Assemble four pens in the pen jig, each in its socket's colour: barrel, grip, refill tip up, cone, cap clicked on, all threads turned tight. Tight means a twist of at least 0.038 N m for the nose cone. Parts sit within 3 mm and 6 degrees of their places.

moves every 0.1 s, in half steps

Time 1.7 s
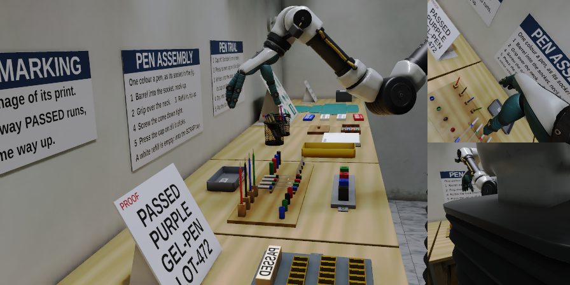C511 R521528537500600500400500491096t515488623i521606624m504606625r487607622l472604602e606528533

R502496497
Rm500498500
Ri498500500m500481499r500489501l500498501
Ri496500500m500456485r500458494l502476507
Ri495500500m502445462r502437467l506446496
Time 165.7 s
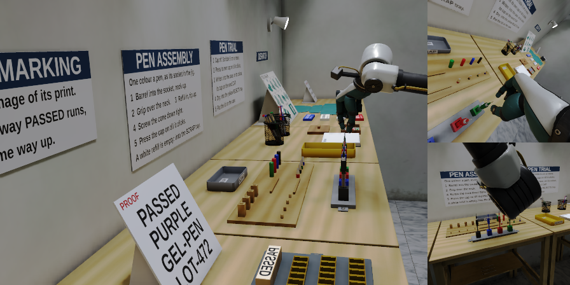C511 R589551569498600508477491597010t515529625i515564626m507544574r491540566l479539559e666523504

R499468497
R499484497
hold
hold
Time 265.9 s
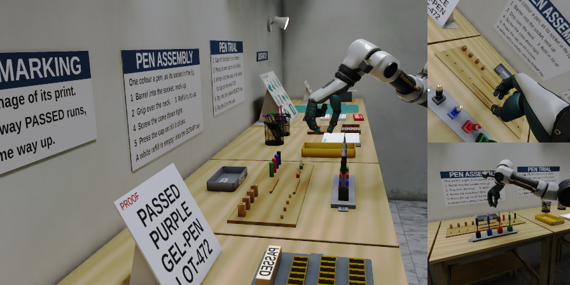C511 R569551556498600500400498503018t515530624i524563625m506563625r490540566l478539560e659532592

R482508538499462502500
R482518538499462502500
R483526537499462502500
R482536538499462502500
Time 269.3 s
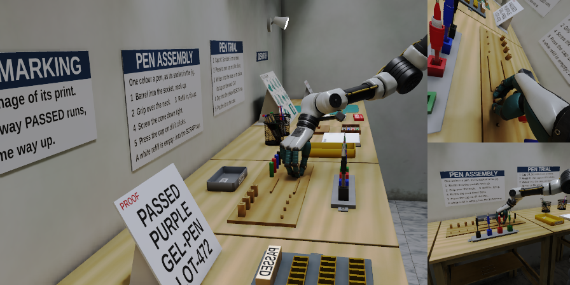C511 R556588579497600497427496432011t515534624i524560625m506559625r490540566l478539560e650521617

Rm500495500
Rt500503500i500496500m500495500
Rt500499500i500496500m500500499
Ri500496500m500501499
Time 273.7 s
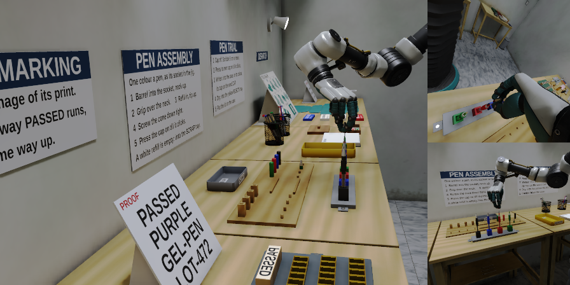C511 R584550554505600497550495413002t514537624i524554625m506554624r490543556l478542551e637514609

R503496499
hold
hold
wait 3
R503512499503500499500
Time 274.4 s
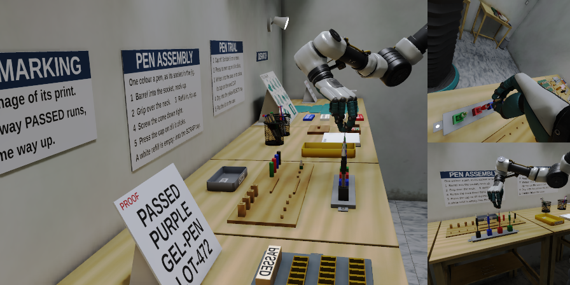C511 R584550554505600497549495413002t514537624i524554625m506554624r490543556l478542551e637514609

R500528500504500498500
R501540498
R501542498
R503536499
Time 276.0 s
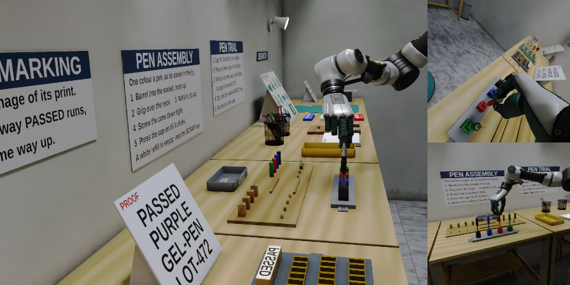C511 R584562555501600500485500401001t513537624i523553625m506555625r490543556l478542551e649518621

R503498495502602504500
R504498493502604501500t503510497i499496498m500493497
R503498495502606501500
R502496497502606501500
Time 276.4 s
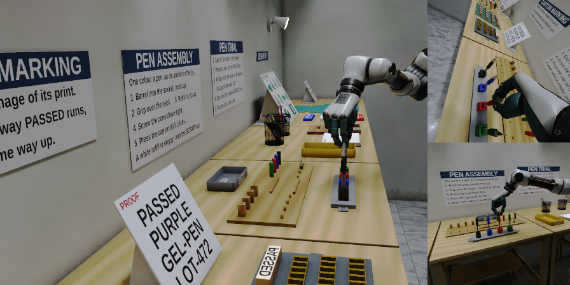C511 R584562554501600500423501436002t513537624i523553625m506555625r490543556l478542551e662527619

R501498498499608502500
R499498497500608500500
R501498498502606501500
R501498498503608499500
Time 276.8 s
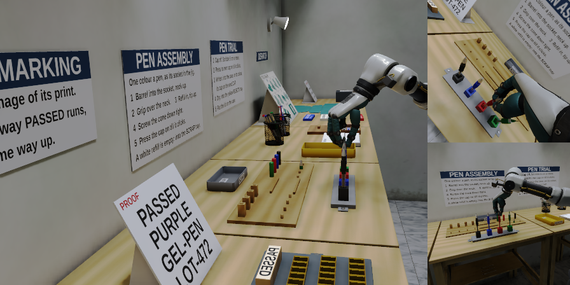C511 R584562554500600499400500497002t514537624i524553625m506554625r490543556l478542551e673537596

R501496498503608499500
R502496497503608499500
R502496497502606501500
R501496498502602501500
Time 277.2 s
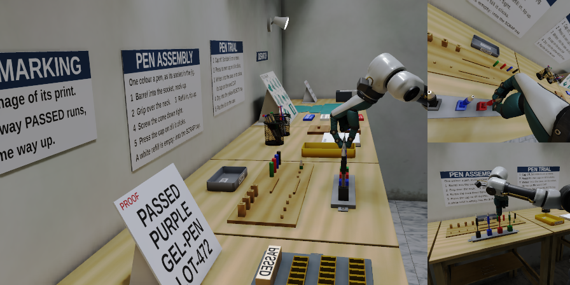C511 R584562554500600499431500573002t514537624i524554625m506554625r490543556l478542551e670535575

R501496498502588501500
R501496498502550501500
R503496499500518500500t503507498i499496499m499495498
Rm499496498
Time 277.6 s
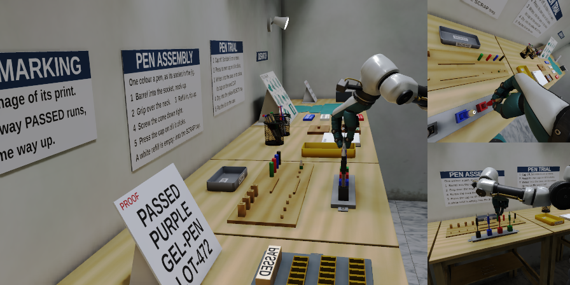C511 R584562554500600500457500590002t514537624i524554625m506554625r490543556l478542551e664531568

hold
R503496499500498500500t502506498
R501496498500478500500t501503499i500498499m500499499
R501496498500450500500t500499500i500501500m500501500
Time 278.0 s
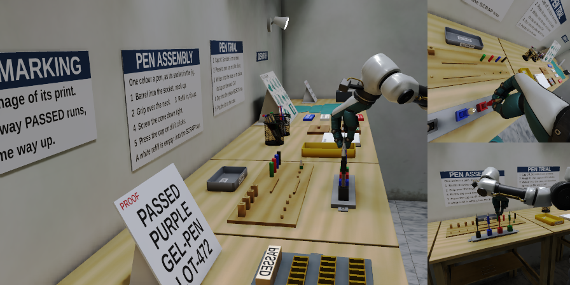C511 R584561554500600500448500586003t515536624i524554625m506554624r490543556l478542551e665532569

R502496501500422500500t500498500i500503500m500503500
R503496502500402500500t500496500i500505500m500505500
R503496502500392500500t500496500m500505500
R503496499500388500500i500504500m500504500r500500501
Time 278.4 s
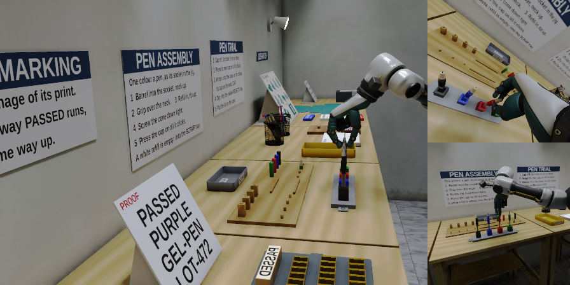C511 R584561554501600500409501542010t515533624i524558625m506558624r490543556l478542551e673537582

R503496499499386502500t500499500i500503500m500503501r500500503l500498504
R501496498499388502500r500499504l500499503
R502496497499388502500m501502501r500498507l501497504
R502496497498390499500l501499504
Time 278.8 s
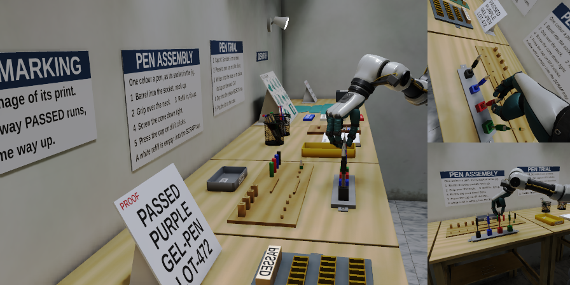C511 R584561554499600501411500455015t515532624i524561625m506561625r490541562l479539555e670534607

R504498498498392499500r500500503l501499504
R501498498498396499500r500500502
R500498500498400499500r500500502l500500502
R500496500498398499500
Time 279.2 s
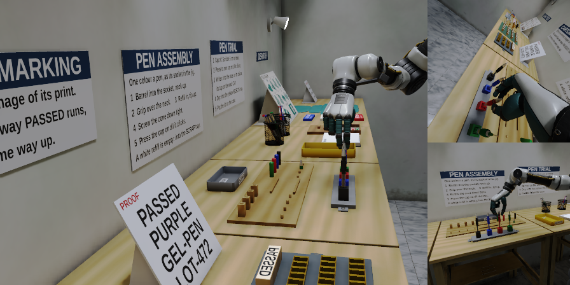C511 R584562554499600501464500407015t515532624i524561625m507562625r490541565l479539559e657523623

R500496500499398497500r500499501
R499494497499394497500
R499494497498394499500
R501496498498394499500
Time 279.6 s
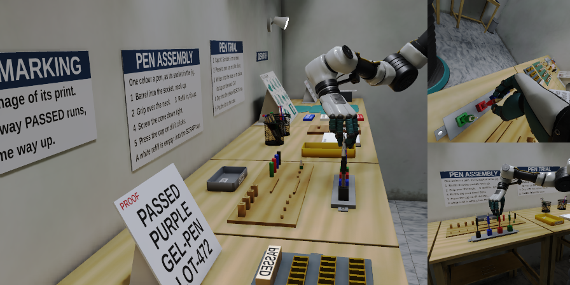C511 R584561554499600500527500404015t515532624i524561625m507562625r490540566l479539559e644518614

R503496499501406498500
R504494498501440498500
R504494498
hold
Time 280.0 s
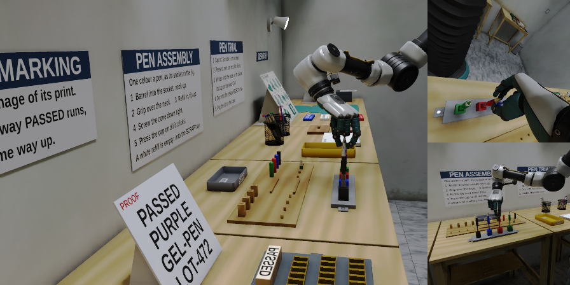C511 R584561554500600500566500425015t515532624i524561625m507562625r490540566l479539560e638517600

hold
hold
hold
R503498499500502500500t500504500i500495500m500495500
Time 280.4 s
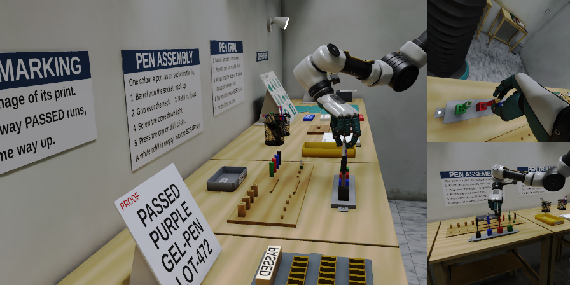C511 R584561554500600500566500425015t515532624i524561625m507562626r490540566l479539559e638517599

R503498499500506500500
R503498499500506500500t500504500i500495500m500494500
R503496499500506500500t500504500i500495500m500494500
R503496499500506500500t500504500i500495500m500494500
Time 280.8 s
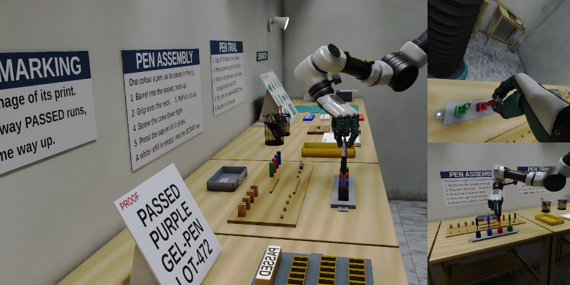C511 R584561554500600500563500422005t515536625i524555626m507555626r490540566l479539559e638517600

R503496499500512500500t500499500i499494500m500499499
R503498499500532500500t501505498i499498499m499498498
R502498501502558501500t501510497i498497498m499497498r500500498l500501498
R503498502502584501500t502514496m499495498r500500497l501500497
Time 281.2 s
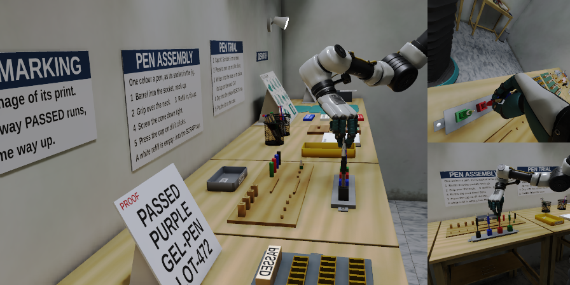C511 R583562554500600501538501407002t514537624i524554626m506554625r490540565l478539558e641518607

R504496501499600502500t502512496i499496498l501501497
R503496499499604502500i499493498m500495498r500500497l501501497
R502496497499604502500i499492497r500500497
R502496497499602502500i498492497l500500498
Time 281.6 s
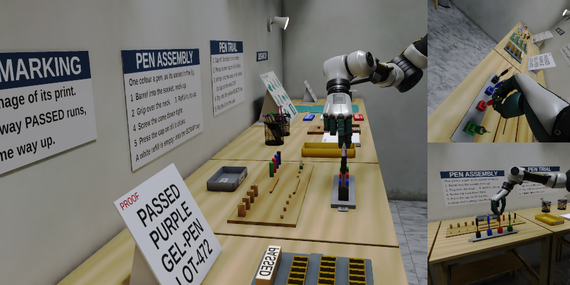C511 R584561554501600500466501406001t514538624i524554626m506553625r490540561l479540555e652520623

R502498497499600502500r500500497l500500498
R502498497499602502500
R501498498502604501500i498494498r500501497l500501498
R501498498502608501500
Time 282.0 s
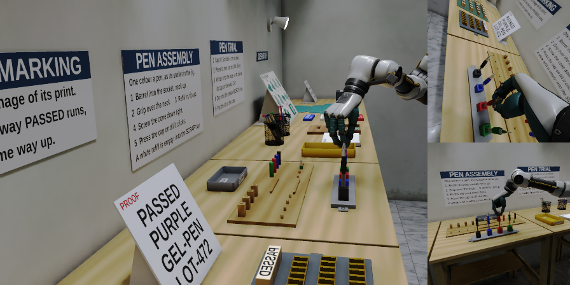C511 R584561554500600499412500452001t514538624i524554626m506553625r490541558l478541553e666530615

R499498497503610499500
R501498498503610499500r500501499l500501498
R501498498503610499500
R501498498503612499500
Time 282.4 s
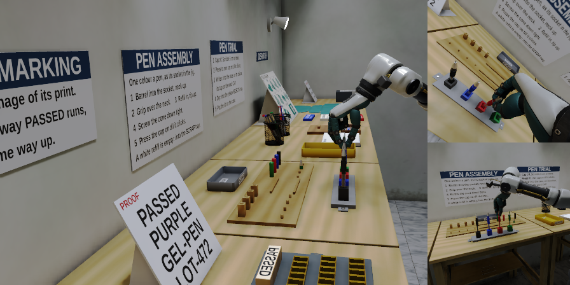C511 R584561554500600499402500517001t514538624i524555626m506553625r490541557l478542551e674537590

R502498497503612499500i499493497r499501499
R502498497503610499500
R502496497504604498500
R502496497502580497500
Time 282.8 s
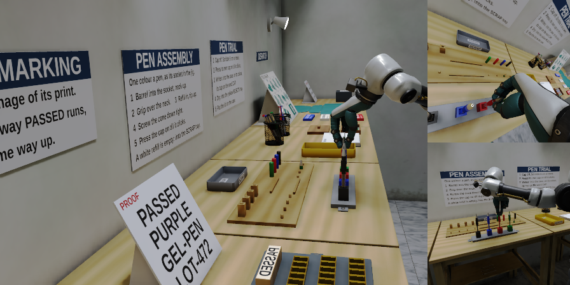C511 R584562554500600500447500585001t514538624i524554625m506553625r490542556l478542551e667534572

R504494498501542498500
hold
hold
R503496499
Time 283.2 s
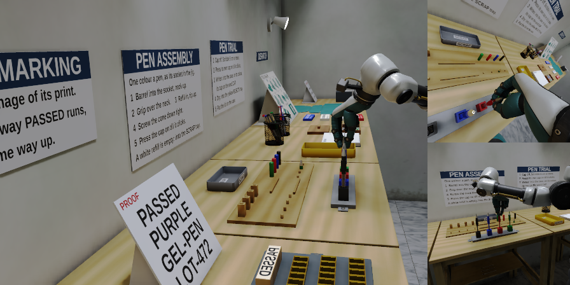C511 R584561554500600500457500590001t514538624i524554625m506553625r489542556l478542551e664531568

R501496498500496500500t502508498i498495498m500497499r500501500
R501498498500472500500t501503499i499498499m500499499r500501500
R503498499500442500500t500499500i500501500m500501500r500499500
R504498501500414500500t500497500i500503500m500503500r500499500
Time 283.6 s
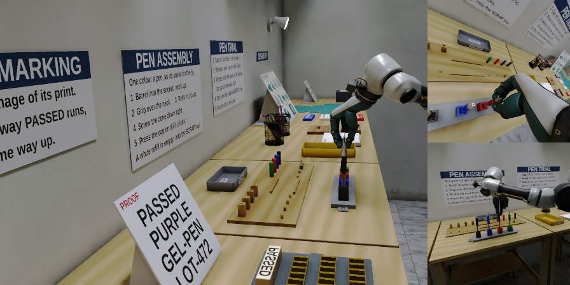C511 R584562554500600500440501580003t515536624i524555626m506553625r490543556l478542551e667533571

R503496502500398500500t500495500i500505500m500505500
R502496501499390502500t500494500i500507500m500509500r500499504l500498504
R503494499499388502500t500497500i500505500l500499503
R503496499499388502500t500500501i500502500m500504500r500499507l501498506
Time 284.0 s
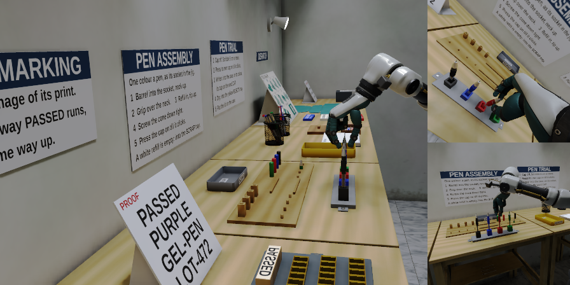C511 R584561554500600500400500508016t515531624i524562625m506562625r490541560l478540554e673537589

R501496498500388500500t500501500l501499503
R502498497500388500500r500500504l500500502
R502496497498392499500l500500502
R503496499498394499500r500500502l501499502
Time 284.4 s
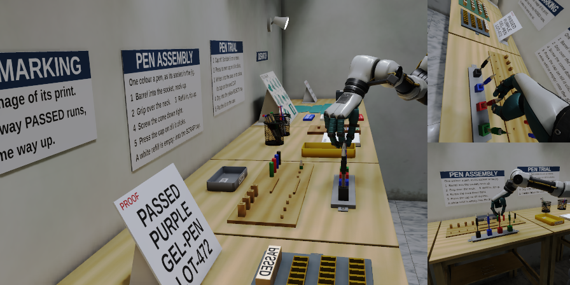C511 R584561554500600501424501435015t515532624i524562625m506562625r490541565l478540557e666531614

R501496498498396499500l501499503
R501498498498396499500
R499496497498398499500
R500496500498398499500
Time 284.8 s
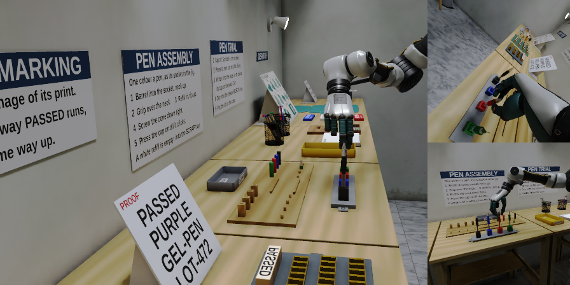C511 R584562554499600501487501401015t515532624i524562625m506562625r490540566l479539559e652520623

R500496500499396497500
R501496498499394497500
R502496497498396499500
R502494497498414499500
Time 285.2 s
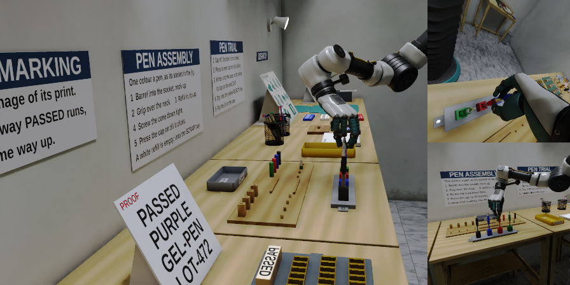C511 R584562554499600499556500417015t515532624i524562625m506562625r490540566l479539559e641518606

R504494498501454498500
R503494499501484498500
R503496502
hold
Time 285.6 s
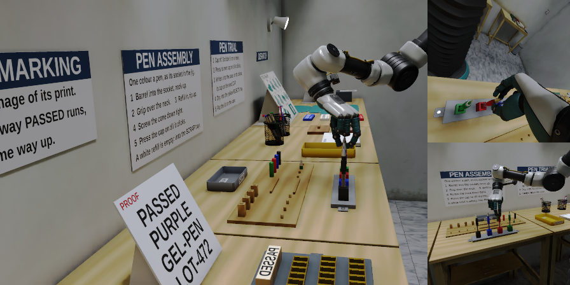C511 R584561554500600499566499425015t515532624i524562625m506562625r490540566l479539559e638517599

hold
hold
R504496498502504501500t500504500i500495500m500496500
R503498499502506501500
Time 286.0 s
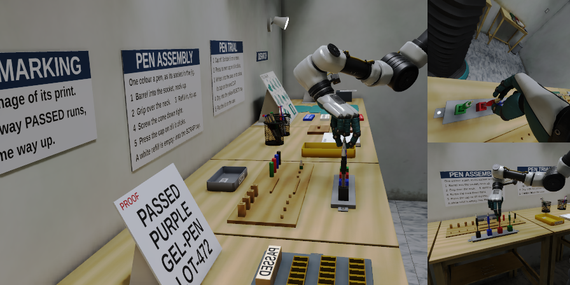C511 R584561554500600500565500424012t515533624i524560626m506561625r490540566l479539559e638517600

R503498499500506500500t500504500i500494500m500496500
R503498499500506500500t500504500i499494500m500495500
R503496499500508500500t500504500i499494500
R503496499500512500500t500499500i500498499m500495500
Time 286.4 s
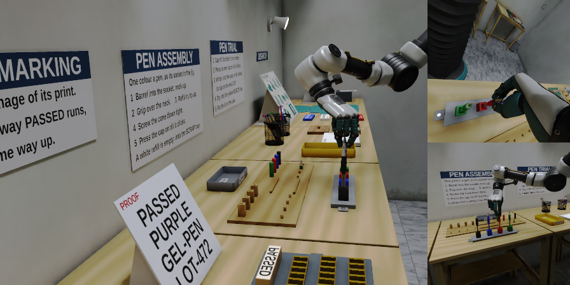C511 R584562554500600500562500422004t514536625i524555626m506556625r490540566l479539559e638517601

R503498499500532500500t501501500i500498499m501500500
R502498501500558500500t501506498i499496498m500499499
R503498502500584500500t502512496i499494498m500498498r500500497l500501498
R503496502499600502500t502514496i498493498m499495498l501500497
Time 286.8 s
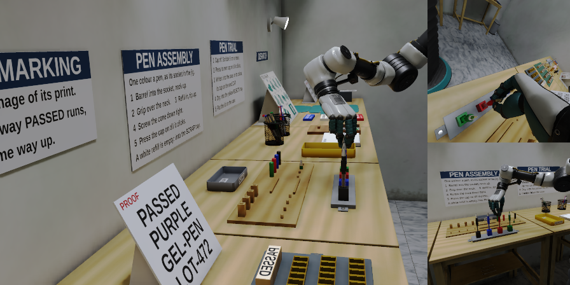C511 R584562554501600501520501402002t514537624i524553625m506556625r490540564l479539558e643518612

R503496499499606502500t502512496r500500497l501500497
R502496497499604502500m500494497r500500497l501501497
R503496495499600502500m500494497l501500498
R502498497500600500500t503510497r500500497l500500498
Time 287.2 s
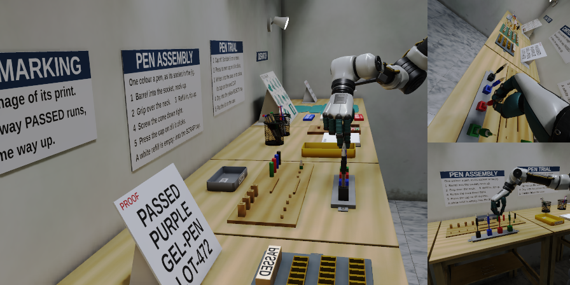C511 R584562554500600500450500413001t514538624i524553626m506555625r490540561l479540555e656522624

R501498498500602500500r500501497l500500498
R501498498502604501500
R501498498502606501500r500501497l500501498
R499498497503608499500
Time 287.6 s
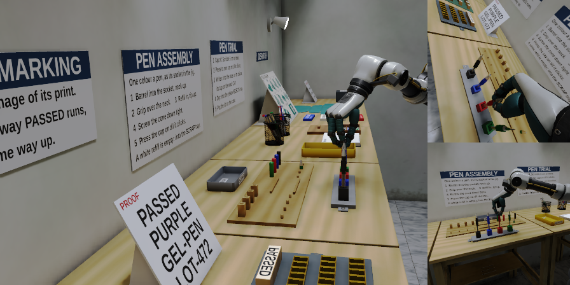C511 R584561554500600499408500460001t514538624i524552626m506555625r490541558l479540553e669533609

R501498498503610499500
R502498497503612499500r500501499l500501499
R502498497503612499500
R502498497501612498500
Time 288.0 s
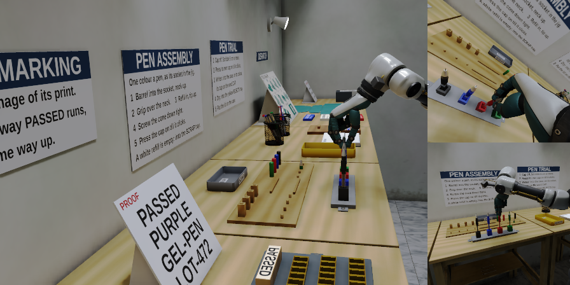C511 R584561554500600499411500546001t514538624i524552626m506555625r490542557l478541551e673537584

R502498497501608498500r499501499l500501499
R501498498502604497500
R501498498504580498500
R503496499503542499500
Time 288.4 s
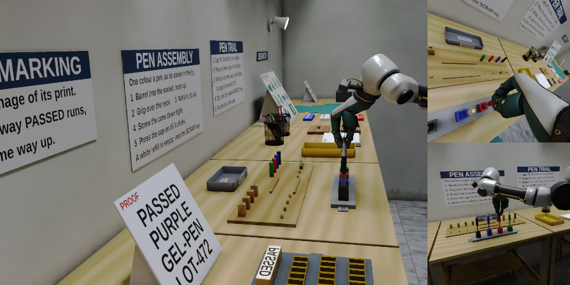C511 R583562554500600500452500588001t514538624i524552626m506555625r489543556l478542551e665532569

hold
hold
hold
R502496497500470500500t502508498i499496499m500496498
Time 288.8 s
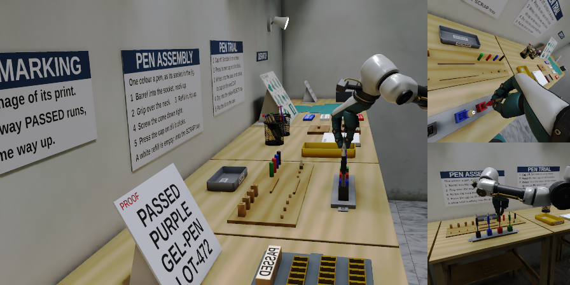C511 R584562554500600500455500590001t514538624i524553626m506555625r489543556l478542551e664531568

R501496498500440500500t501503499i500499499m500498499
R504498501500414500500t500499500i500501500m500501500
R503496502500398500500t500497500i500503500m500504500
R503496502500390500500t500495500i500504500m500506500
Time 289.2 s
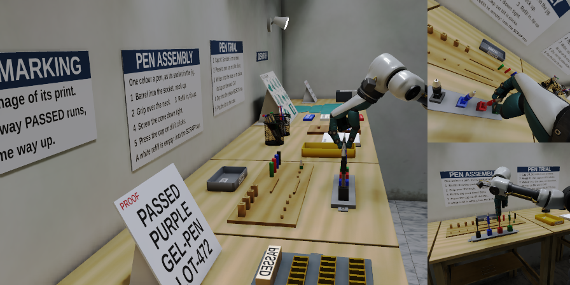C511 R584562554501600500411500546007t515535624i524555626m506557625r489543556l478542551e672536579

R503496499499388502500t500494499i500509499m500507500r500498504l501498503
R501496498499386502500t500497500i500507500m500504501r500499504l501497505
R501496498500388500500i499504500m500501500r500498507l501498506
R501496498498390499500
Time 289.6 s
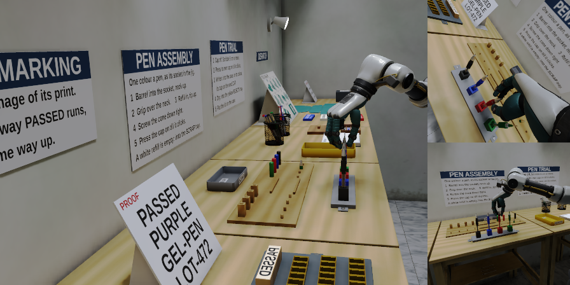C511 R584562554500600501405500468016t515531624i524562626m506562625r490541562l479539556e671536602

R502498497498392499500t500501500i500499500r500499505l500500504
R504498498498394499500r500500502l500500502
R503496499498396499500r500500502l500500502
R500496500498398499500
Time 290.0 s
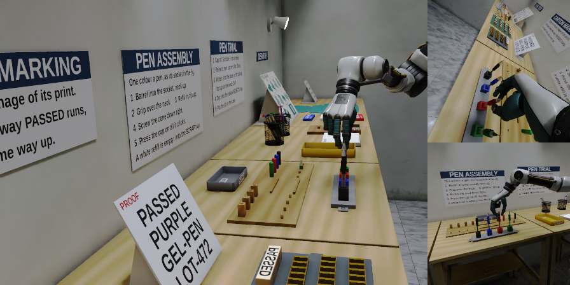C511 R584562554500600501444501417015t515532624i524562626m506562625r490540565l478539559e659525622

R498496499498398499500
R499496497498396499500
R501496498499394497500
R501494498499392497500
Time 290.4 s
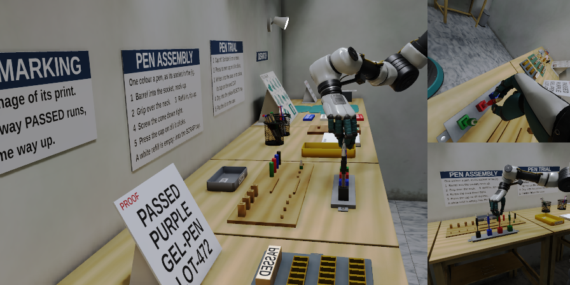C511 R584562554499600501524501403015t515532624i524562626m506562625r490540566l478539559e646519617

R501494498499396497500
R502494497498416499500
R504496498501452498500
R504496501
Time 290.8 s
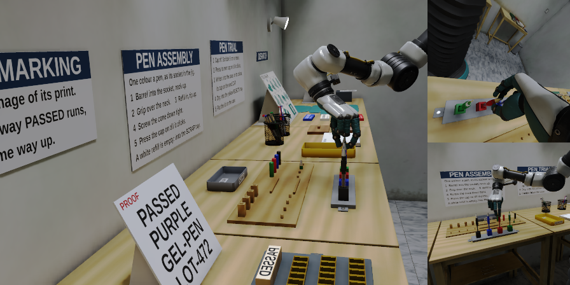C511 R583562554500600499566500425015t515532624i524562626m506562625r490540566l478539559e638517600

hold
hold
hold
hold
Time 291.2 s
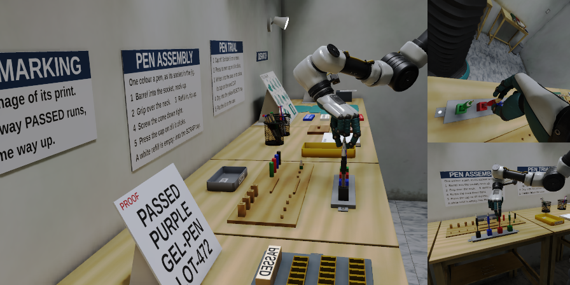C511 R584562554500600500566500425015t515532624i524562626m506562625r490540566l478539559e638517599

R502496497500504500500t500505500i500494500m500496500
R503496499500506500500
R502498501500506500500i500494499m500496500
R503498499500506500500t500504500i500493499m500496500
